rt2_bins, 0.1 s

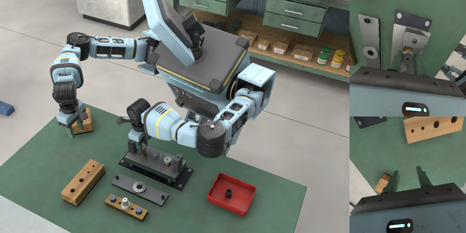R 556 -260 184, 0 0 -100, 99 17 0, 46. L 411 -41 103, -1 0 -100, -99 -16 1, 31. Base. Camera 1128 655 1212, -58 -43 -69, -60 80 0

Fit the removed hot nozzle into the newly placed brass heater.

0 128 128 128 128 128 128 148 128 128 123 128 128 128 206 128 128 128
